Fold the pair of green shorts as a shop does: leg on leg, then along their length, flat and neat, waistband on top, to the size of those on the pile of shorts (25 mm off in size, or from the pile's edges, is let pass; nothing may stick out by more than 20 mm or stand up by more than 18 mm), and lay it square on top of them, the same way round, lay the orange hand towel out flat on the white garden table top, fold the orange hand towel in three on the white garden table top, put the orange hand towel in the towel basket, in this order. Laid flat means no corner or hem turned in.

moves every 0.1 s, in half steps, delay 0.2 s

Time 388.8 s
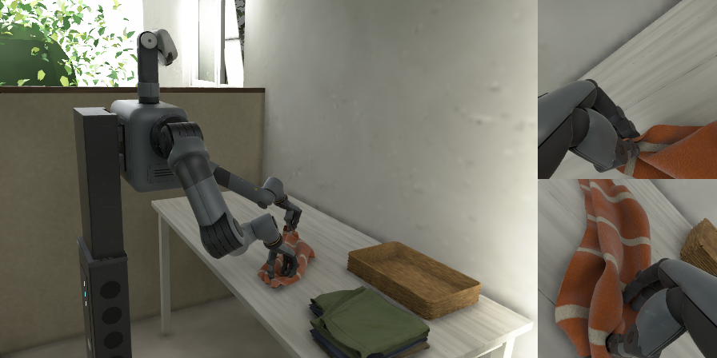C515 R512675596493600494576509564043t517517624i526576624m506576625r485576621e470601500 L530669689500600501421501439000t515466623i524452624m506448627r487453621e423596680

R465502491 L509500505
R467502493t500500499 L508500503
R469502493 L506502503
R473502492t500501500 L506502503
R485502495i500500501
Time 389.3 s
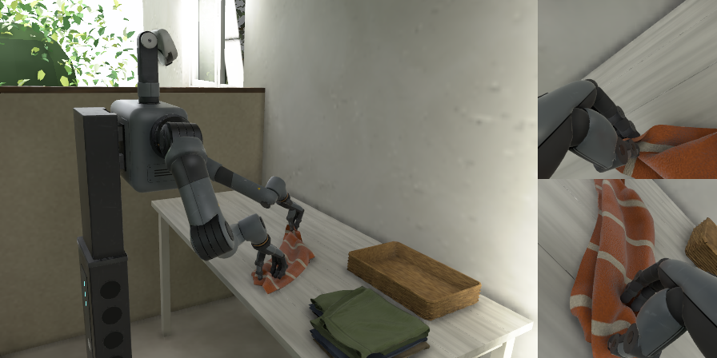C515 R502675594493600494576509564043t517517624i526576624m506576625r485576621e464601496 L532668690500600501421501439000t515466623i524452624m506448627r487453621e426595678

R496502498
L500502502
Ri500499500
Ri500498500
hold
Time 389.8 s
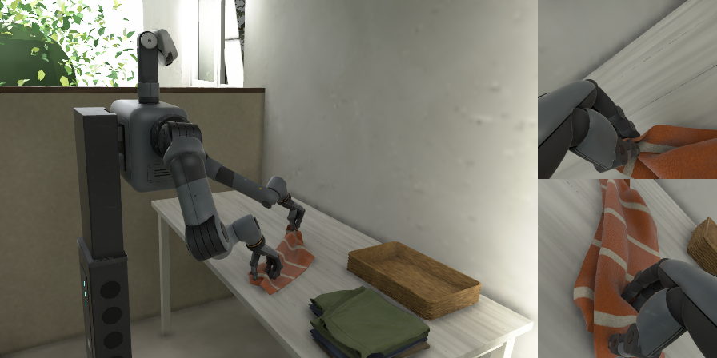C515 R499675593493600494576509564042t517518624i526577625m506576625r485576621e462601495 L533669691500600501421501439000t515466623i524452624m506448627r487453621e427594678

R500498500
R500478500
R500460500
R499468494502496502500
R500484484502492502500i500501500
R504498457502488504500
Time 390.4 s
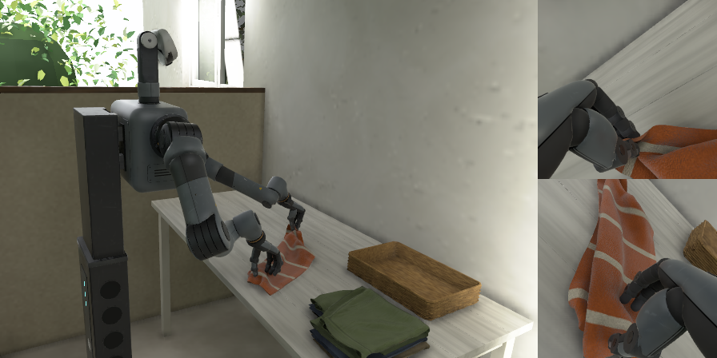C515 R499670593493600494576509564041t517518624i526575625m506576625r485576621e463600494 L533668691500600501421501439000t515466623i524452624m506448627r487453621e427594678

R506504439504484504500e511432451
R506512439504482504500e512434459
R506518455504484504500
R504532474
R503540490
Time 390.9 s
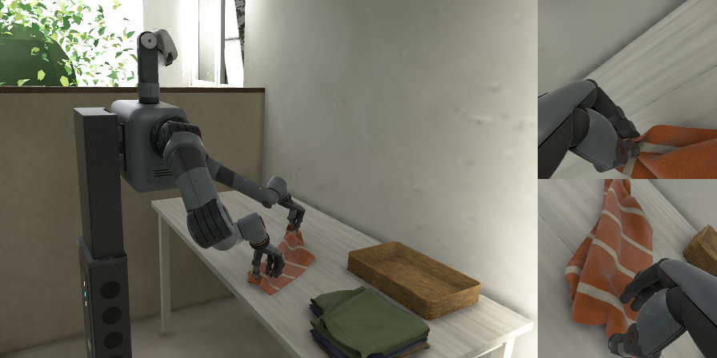C515 R500669582491600496567508573042t517517624i526576625m506576625r485576621e465586484 L533668691500600501421501439000t515466623i524452624m506448627r487453621e427595678

R500528498
hold
hold
hold
hold
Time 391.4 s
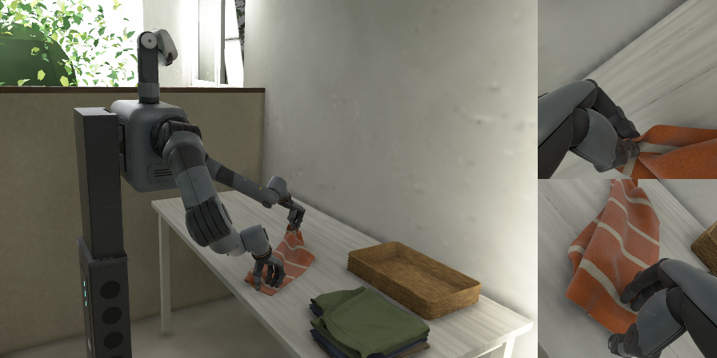C515 R501675578490599497565508576042t517517624i526576625m506576625r485576621e464586484 L533668691500600501421501439000t515465623i524452624m506448627r487453621e427595678

hold
R500504500
R500506500
R500506500
R500506500
R498506500
hold
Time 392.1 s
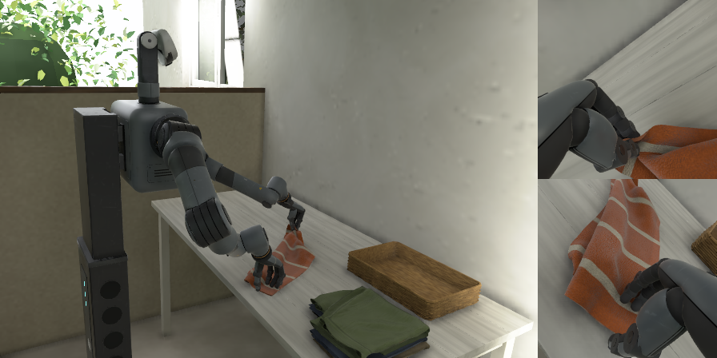C515 R501676578490600497565508576042t517517624i526576625m506576625r485576621e464587484 L533668691500600501421501439000t515465623i524451624m506448627r487453621e427595678

R500506498m500501500
Ri500500499
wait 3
R493504495 L501490494500496500500
R487504491 L505480487500494498500
R485504487 L506474483500494498500
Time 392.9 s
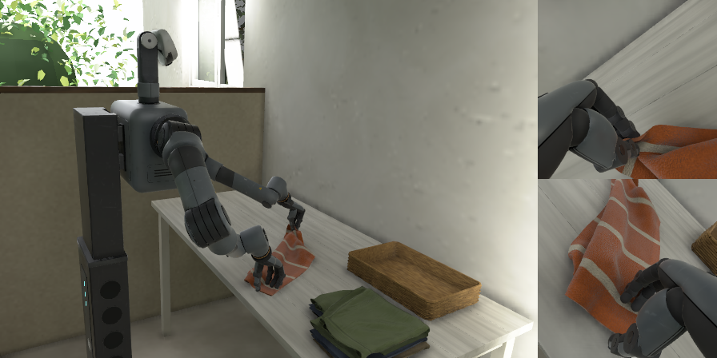C515 R500676578491600498565508576042t517517624i526576624m506576624r485576621e464587484 L533668691500600501421501438000t515465623i524451624m506448627r487453621e427595678

R483504486i500500501 L504470480502492500500
R481506486 L506468479502492498500
R483506486 L508468479502492498500
R483504486i500499500 L506468479502492498500e508490503
R481504486 L508468479502492498500
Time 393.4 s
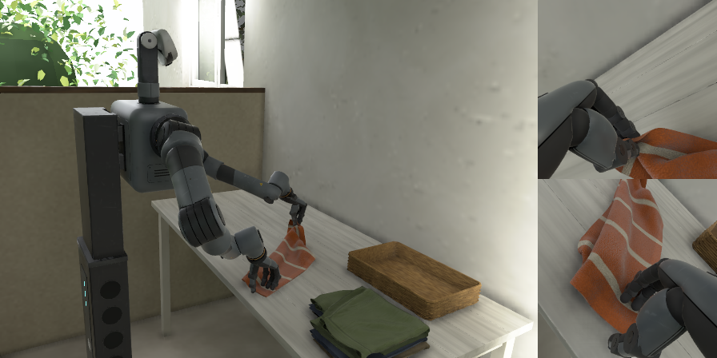C515 R496676575491600498565508576043t517517624i526577625m506577624r485576621e461586482 L535660686502600502426503433000t515465623i524452624m506448627r487453621e427594678

R481504486 L506468483502492500500
R483504486m500499501 L506470479500492500500
R485504487i500499499 L506474483500492498500
R485506489 L507476485502494498500
R491506493 L503486492502496500500
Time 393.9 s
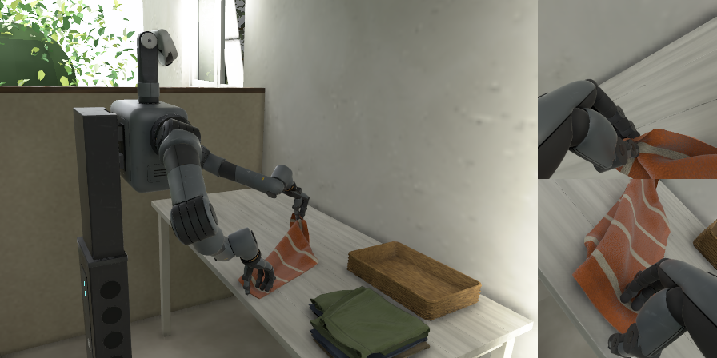C515 R492676572491600498565508576042t517517624i526576625m506577625r485576621e457584480 L537651680503600503431504427000t515465623i524452624m506447627r487453621e429592678

Rm500499500
Ri500500501
hold
hold
Rm500499500
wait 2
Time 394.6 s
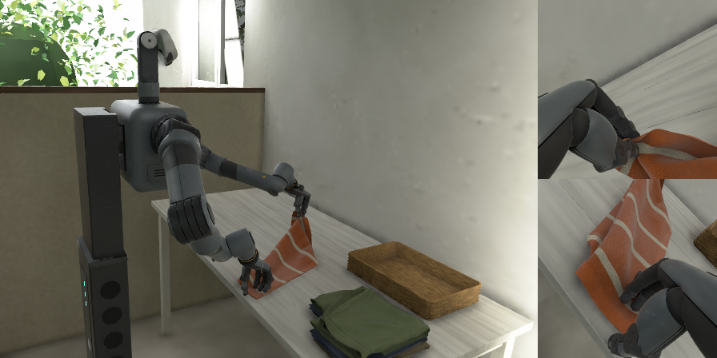C515 R490676571491600498565508576042t517517624i526576625m506576625r485576621e455583479 L537648679503600504433505426000t515465623i524452624m506447628r487453621e430592677

hold
Ri500501499
hold
Rm500499500
hold
Ri500500501
hold
L500500498
L503488492500498498500
R498506496 L509474485502496498500
L512466481504494498500
L512462479504492498500
R500506498i500500499 L510458477504492498500
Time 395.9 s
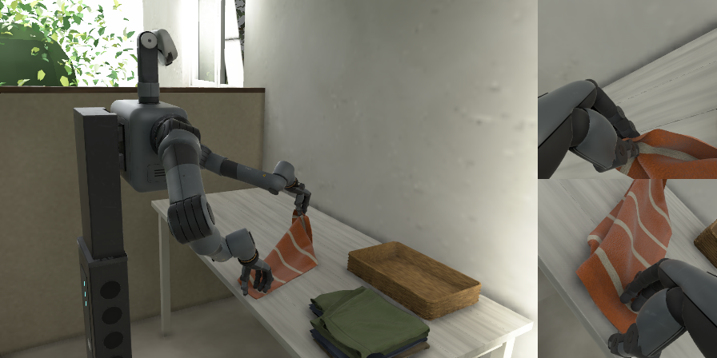C515 R490676571491600497565508576042t517517624i526576625m506576625r485576621e455583479 L538645677504600504434506425000t515465623i524452624m506447628r487453621e431591677

L510456477502492498500
L510456477502492500500
L510456475504494500500e521480492
Rm500501500 L508456473504494498500
L504456476504494498500
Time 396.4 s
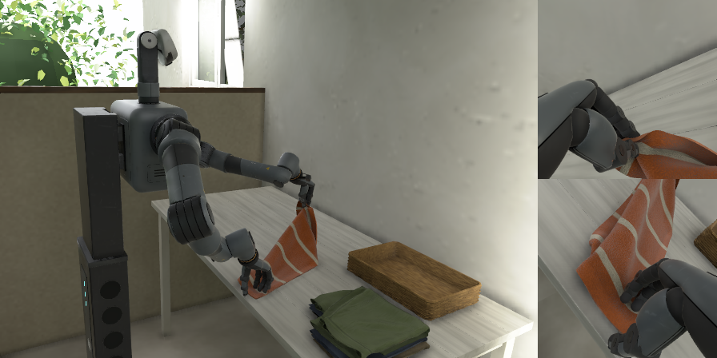C515 R490676571491600498565508576042t517517624i526576624m506576624r485576621e455583479 L541633671506600507440509420000t514465623i524452624m506447628r487453621e436588673

Ri500500501 L502456476502496500500
L502456474502496500500
R500506498 L499460472502494498500
L500464474
L498466476502496500500
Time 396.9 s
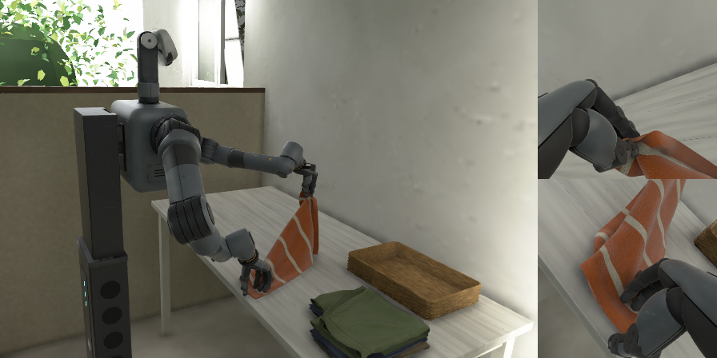C515 R490676571491600497565508576042t517517624i526576625m506576624r485576621e455583479 L543621664507599510444512418000t514465623i524452624m506447628r487453621e440584671

Rm500500501 L496472480502496500500
L499484488
hold
Ri500500499m500501501
hold
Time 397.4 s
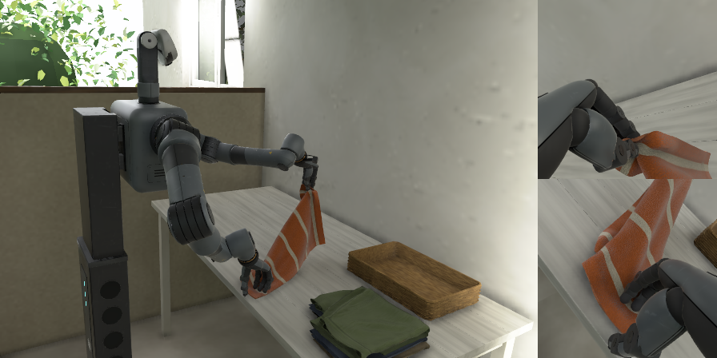C515 R490676571491600498565508576042t517517624i526576625m506576624r485576621e455583479 L542612659508599511447514416000t514465623i524452624m506447628r487453621e443583669

hold
hold
hold
Ri500500501
hold
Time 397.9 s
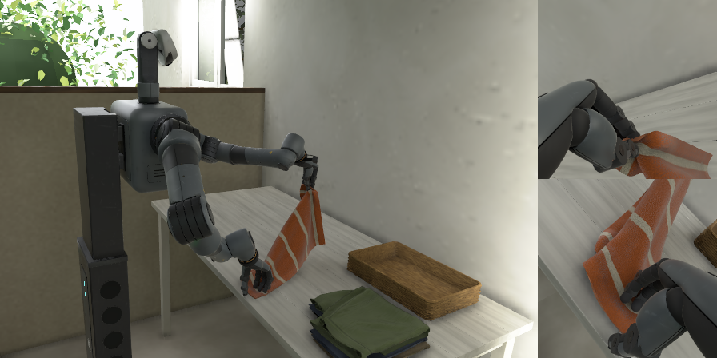C515 R490676571491600498565508576042t517517624i526576624m506576624r485576621e455583479 L542612659507599511447514416000t514465623i524452624m506447628r487453621e443582668

hold
Rm500502501
hold
hold
hold
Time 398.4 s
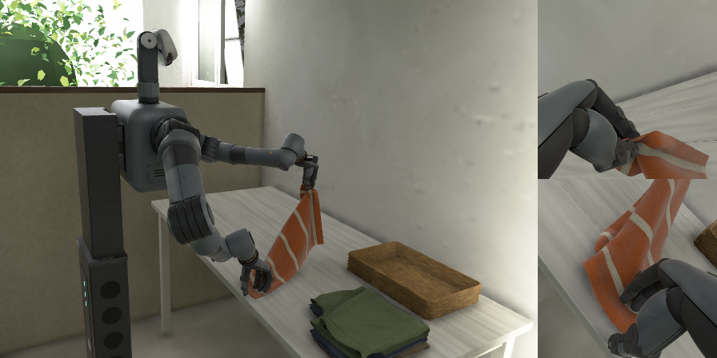C515 R490676571491600498565508576042t517517624i526576625m506576625r485576621e455583479 L542612659507599511447514416000t514465623i524452624m506447628r487453621e443582668

hold
Ri500500499
hold
hold
hold
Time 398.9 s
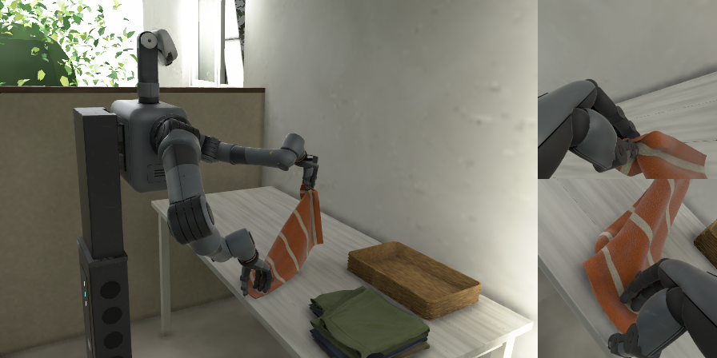C515 R490676571491600498565508576042t517517624i526576625m506576625r485576621e455583479 L542612659507599511447514416000t514465623i524452624m506447628r487453621e443582668

Rm500503501
Ri500500501
hold
hold
L497512506
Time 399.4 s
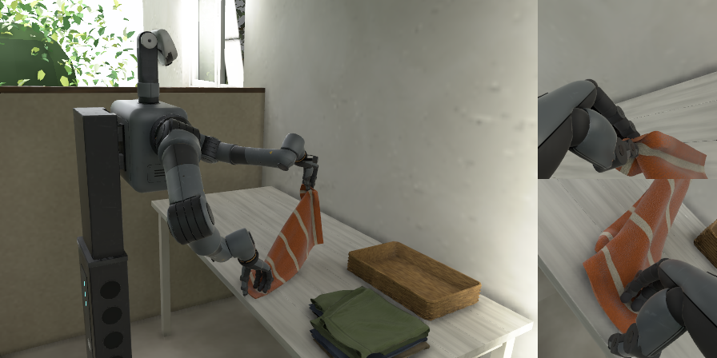C515 R490676571491600498565508576042t517517624i526576624m506576625r485576621e455583479 L542612659507599511447514416000t514465623i524452624m506447628r487453621e443582668

L493524515498502500500
L490532519
L488534521498502502500
L486536521498504502500e480512520
Ri500500499 L484536522498504502500e478510522
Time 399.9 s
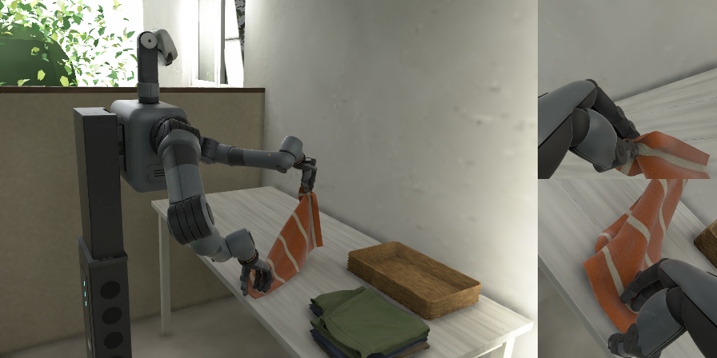C515 R490676571491600498565508576042t517517624i526576625m506576625r485576621e455583479 L541616661507599510446513417000t514465623i524452624m506447628r487453621e441585670

R500506498 L482536524498502502500
L482538524498502500500
L480538524498502500500
L476538526
Ri500500501 L474538527498500502500
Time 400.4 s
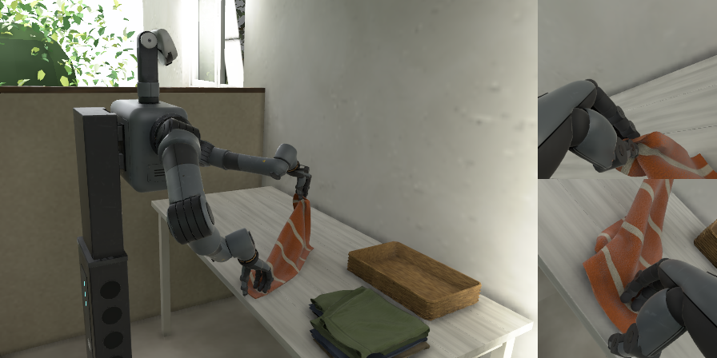C515 R490676571491600498565508576042t517517624i526576624m506576625r485576621e455583479 L536626667506599509444510418000t514465623i524452624m506447628r487453621e434588675

L474538527498502502500
L472538525498502502500
L470540527
L470538527498502500500
L470538527496502500500e466508521
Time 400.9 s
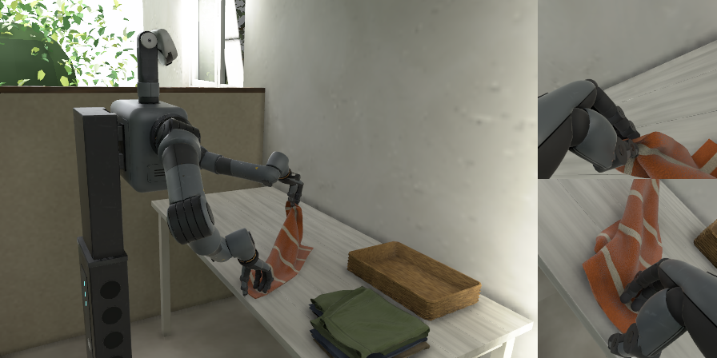C515 R490676571491600498565508576042t517517624i526576625m506576625r485576621e455583479 L529636674504600507442508419000t514465623i524452624m506447628r487453621e426593680

L470538525e468506521
L470538525498500502500
Ri500500499 L472540523498502502500
L472540523498502502500
L472540521498502502500
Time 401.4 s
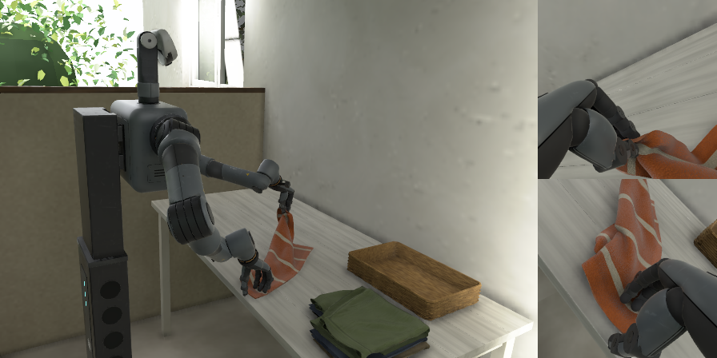C515 R490676571491600498565508576042t517517624i526576625m506576625r485576621e455583479 L520646681504600505442506419000t514465623i524452624m506447628r487453621e417596685

L472540519498502502500
Ri500500501 L474540519498502502500
R500504498 L473538517
R500506498 L473536517498502500500
L475536516498502500500
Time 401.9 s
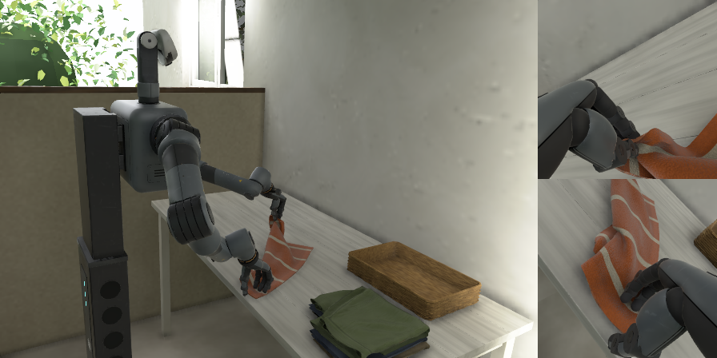C515 R490676571491600498565508576042t517517624i526576624m506576625r485576621e455583479 L512657687502600503440503420000t514465623i524452624m506447628r487453621e409599687

L475534514498500502500
L477534512498500502500e483500508
L479532512498502502500
Ri500500499 L479528510
L486520505498502500500
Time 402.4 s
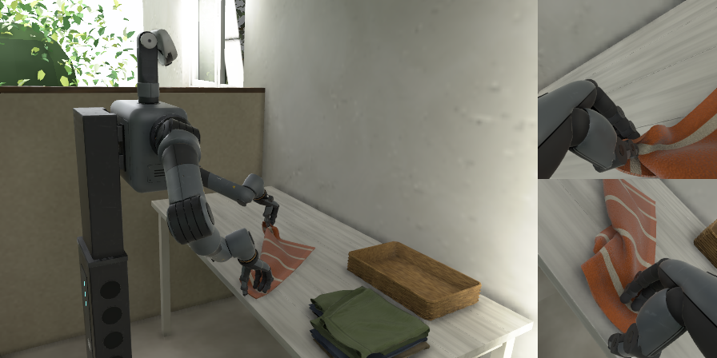C515 R490676571491600498565508576042t517517624i526576625m506576625r485576621e455583479 L505666690501600501439501421000t514465623i524452624m506447628r487453621e402600688

hold
hold
Rm500502500
hold
R500504498i500500501
R500504498
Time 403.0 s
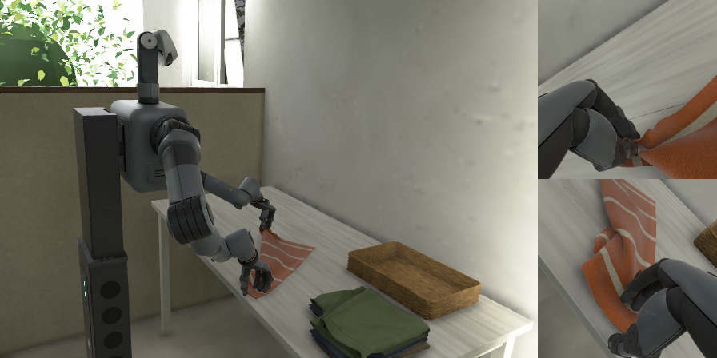C515 R490676571491600497565508576042t517517624i526576624m506576624r485576621e455583479 L502670692500600500438500422000t514464623i523453624m506448627r487453621e400600689

Rt500498500i500502500m500504501r500502500
R504484500t500496500i500504500m500506501r500504500
R506460501i500505500m500507501
R511458509500498500500i500503500m500502500
R513470515i500501500m500499500
R520480522500496498500i500499500m500497500
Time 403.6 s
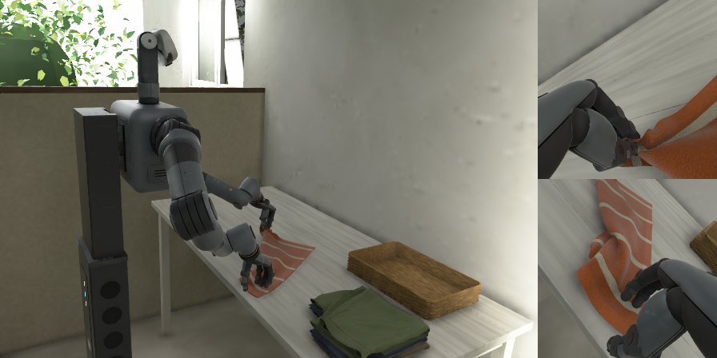C515 R491671571491600497565508576051t517514624i527580625m506583625r484580621e457580478 L502670692500600500438500422000t514464623i523453624m506448627r487453621e400600689

R523482532
R530484543502496498500
R535486555502494496500
R540488565502494496500
R545488572502496496500
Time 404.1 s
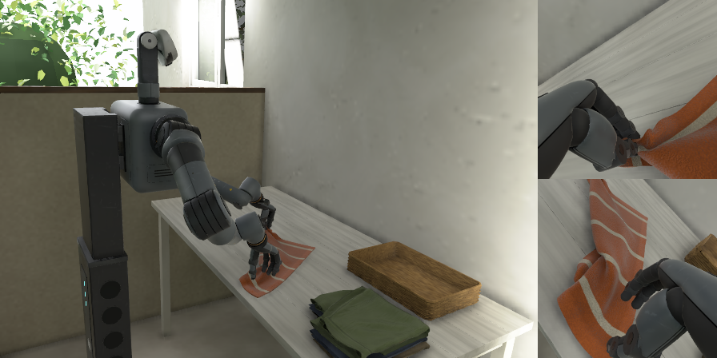C515 R498665580493600498562506578050t517514624i527580625m506580625r484580621e464580480 L502670692500600500438500422000t514464623i523453624m506448627r487453621e400600689

R550490580502496496500
R550490586502494496500e554536565
R550492588502494496500
R552494587502496496500
R550496586502496496500
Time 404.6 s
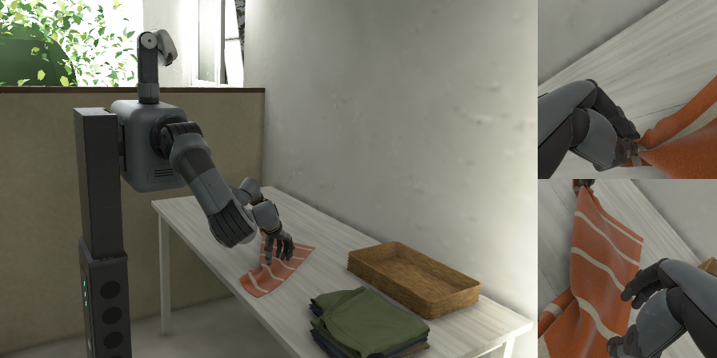C515 R511661602496600498558503581050t517514624i527580625m506580625r484580621e477591495 L502670692500600500438500422000t514464623i523453624m506448627r487453621e400600689

R548498586502494496500
R546500582
R544502580500496498500
R544504580500496498500
R546506584500496500500
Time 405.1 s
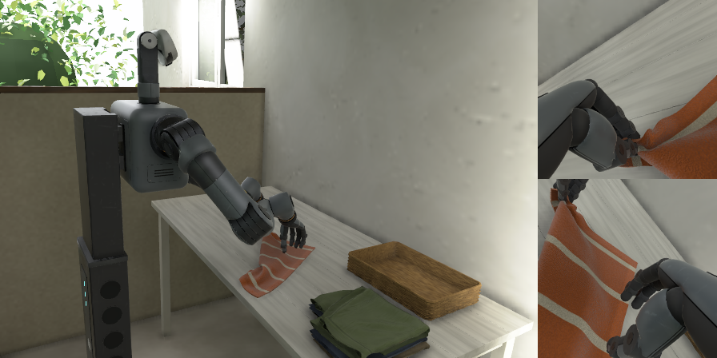C515 R524660625498600499555502584050t517514624i527580625m506580625r484580621e488598517 L502670692500600500438500422000t514464623i523453624m506448627r487453621e400600689

R544510584500496500500
R544512582500496500500e523488594
R539514577
R537514571500498500500
R532518561498496500500
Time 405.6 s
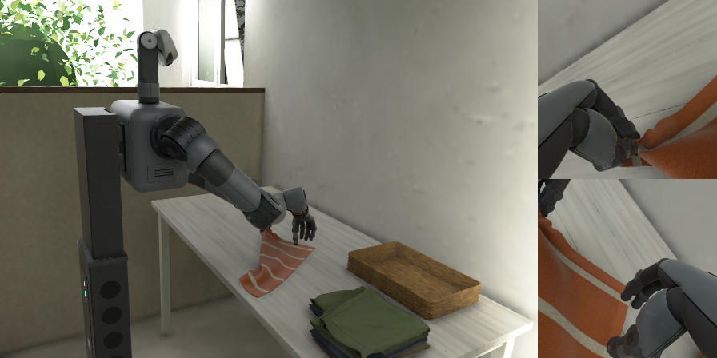C515 R536662648498600498551503586050t517514624i527580625m506580625r484580621e495598542 L502670692500600500438500422000t514464623i523453624m506448627r487453621e400600689

R529518552
R522522540500498498500
R517528531
R512540521
R509552515500500500500
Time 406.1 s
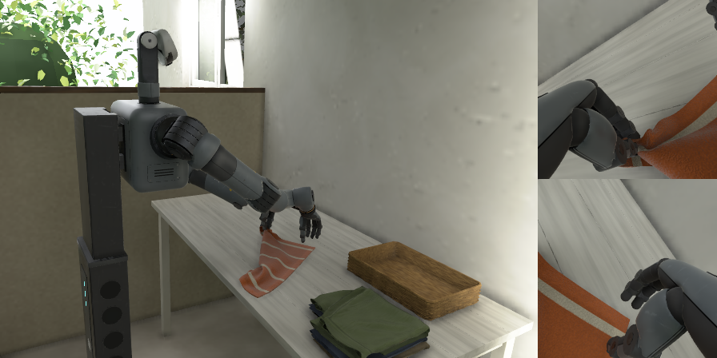C515 R543668663498600496549505587050t517514624i527580625m506580625r484580621e495594565 L502670692500600500438500422000t514464623i523453624m506448627r487453621e400600689

R505540510
hold
R502504498
hold
hold
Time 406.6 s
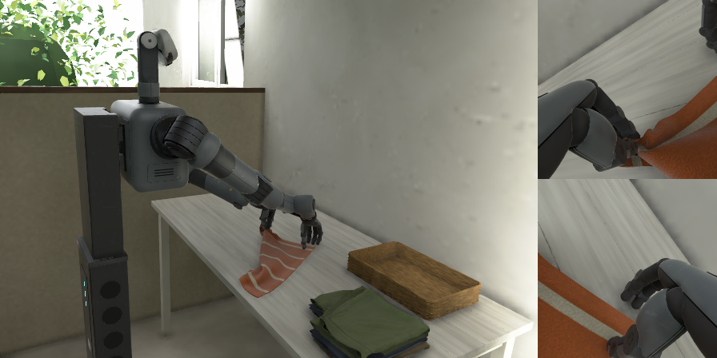C515 R545676667497600496549505587050t517514624i527580625m506580625r484580621e490592578 L502670692500600500438500422000t514464623i523453624m506448627r487453621e400600689

R500504500
R500506500 L498502502
R500506500
R500506500
R498506500
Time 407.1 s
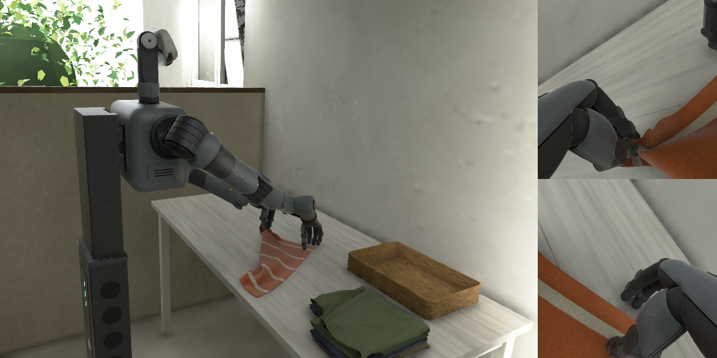C515 R545676666498600496549505587050t517514624i527580625m506580625r484580621e489592578 L502670692500600500438500422000t514464623i523453624m506448627r487453621e400600689

R500508498
R500510498
Rm500501500
R500508498
hold
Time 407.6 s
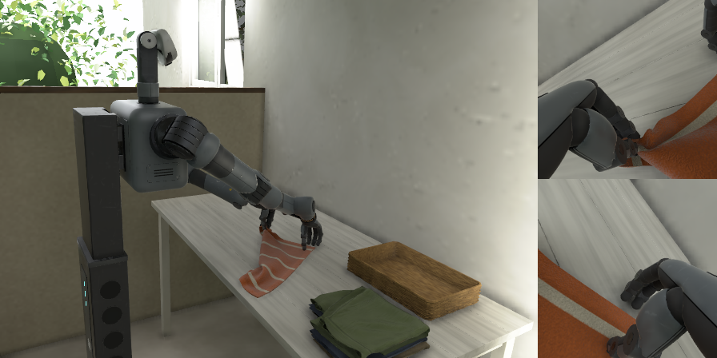C515 R545677666498600497549504587049t517513624i527579625m506580625r484580621e489592579 L502669692500600500438500422000t514464623i523453624m506448627r487453621e400600689

Ri500501500m500501500
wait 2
Rt500505500i500496500m500496500r500496500
Ri500495500m500495500r500495500
Rt500505500
Rt500504500i500495500m500495500r500495500
Rt500504500i500495500m500495500r500495500
Rt500504500i500495500m500495500r500495500
Rt500504500i500495500m500495500r500495500
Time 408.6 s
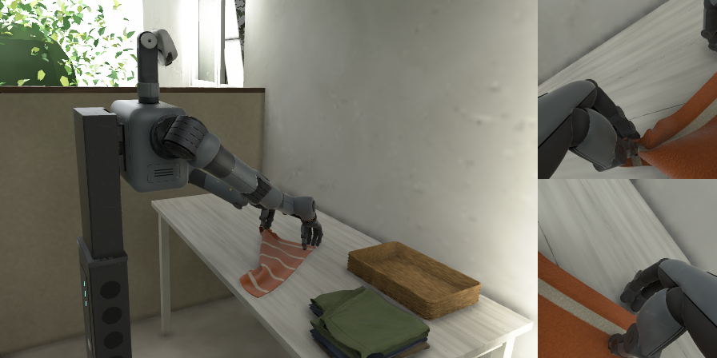C515 R545677666498600497549504587041t517518624i526577625m506574624r485575621e489592579 L502670692500600500438500422000t514464623i523453624m506448627r487453621e400600689

Rt500505500i500495500m500495500r500495500
Rt500505500i500495500m500495500r500495500
Rt500505500i499495500m500495500r500495500
Rt500506500i499494500m500495500r500495500
Rt500506500i499494500m500495500r500495500
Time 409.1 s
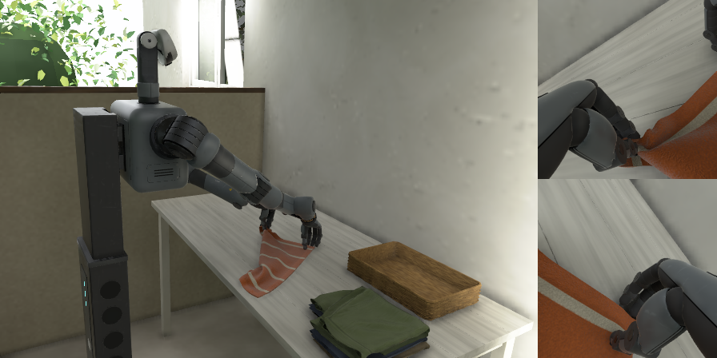C515 R545677666498600497549504587031t517522624i526572625m506567625r486567621e489592579 L502670692500600500438500422000t514464623i523453624m506448627r487453621e400600689

Rt500506500i499494500m500495500r500495500
Rt500507500i499494500m500495500r500495500
Rt500503499i499493499m500494499r500495500
Ri499493499m500494499r500495500
Ri499494500m500494500r500495500
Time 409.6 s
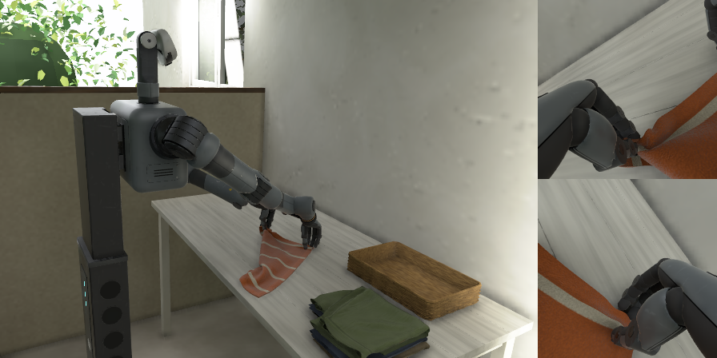C515 R545677666498600496549504587019t516526624i525564625m506561625r486560621e489592579 L502670692500600500438500422000t514464623i523453624m506448627r487453621e400600689

Rm500495500r500495500
Ri500495500m500495500r500495500
R500506498i499494500m500495500r500495500
Ri499494500m500495500r500495500
Ri499493499
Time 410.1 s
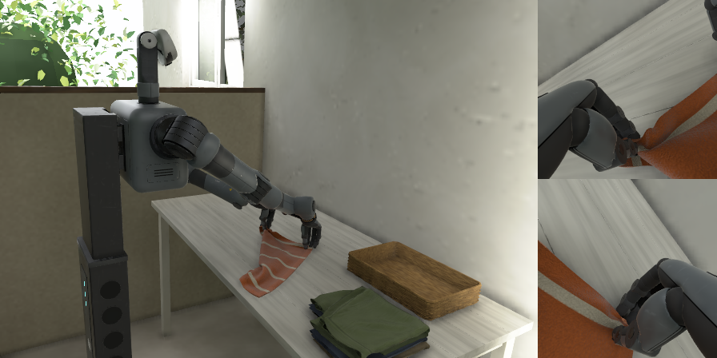C515 R545677666498600496549505587010t516527624i524556625m506552624r487552621e489592579 L502670692500600500438500422000t514464623i523453624m506448627r487453621e400600689

R500508498t501513497i499492496m500497498
Rt503528491i499485493m500494496
Rt505539483i498480489m500490494
Rt505538482
Ri498478489m500489494
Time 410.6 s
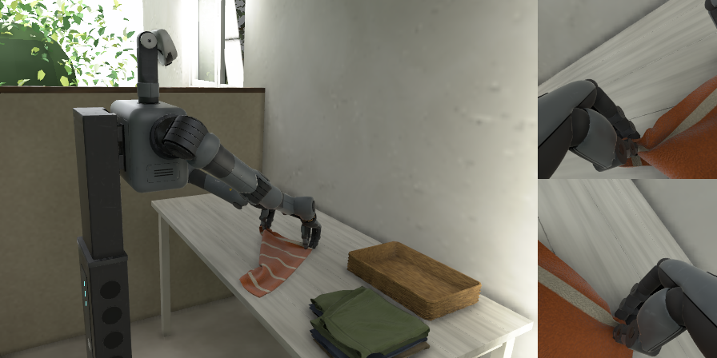C515 R545677666498600496549505587002t516530623i524550624m506548624r487547621e489592579 L502670692500600500438500422000t514464623i523453624m506448627r487453621e400600689

Rt505537483i498477489
R500508500m500488494
Rt506538482i498476488m500489494
hold
Rt506539481i498476487
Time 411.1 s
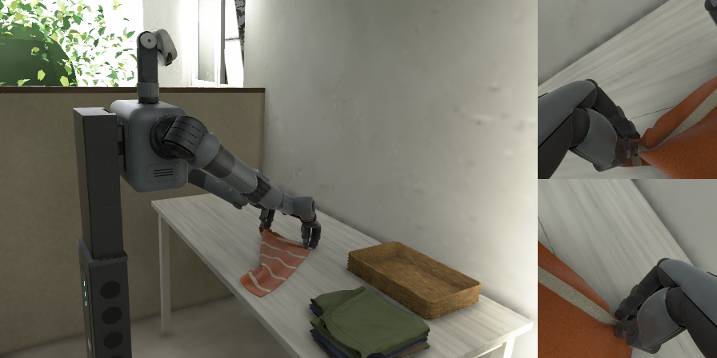C515 R545677666498600496549505587000t516533623i524550625m506547624r487547621e488592580 L502669692500600500438500422000t514464623i523453624m506448627r487453621e400600689

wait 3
R498490496502500500500 L500490498500498500500
R495472492504502498500 L498476496500496500500
R495460488 L495468494
R491456485504502498500 L495466490
R491454485504504498500 L495466488502506500500
R490456483504506500500 L499466488502510498500
